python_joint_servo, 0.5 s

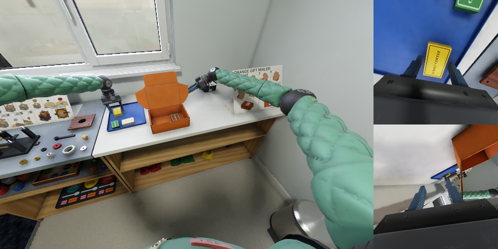R joints 81 31 -86 65 140 -64 -66, 981 -67 908, -7 85 -52, -98 3 18, 50. L joints 100 49 -119 78 101 -70 49, 903 455 808, 1 0 -100, -40 92 0, 64. Torso joints 582. Base. Camera 149 -3 1346, 73 -4 -68, -6 -100 0
right.servo_j([1.422, 0.541, -1.498, 1.127, 2.438, -1.110, -1.143])
right.gripper.move(0.050)
left.servo_j([1.753, 0.853, -2.075, 1.369, 1.764, -1.224, 0.862])
left.gripper.move(0.064)
torso.move(0.582)
base.move(0.000, 0.000, 0.000)

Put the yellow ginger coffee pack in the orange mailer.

left.servo_j([1.737, 0.852, -2.071, 1.364, 1.758, -1.212, 0.862])
left.gripper.move(0.048)
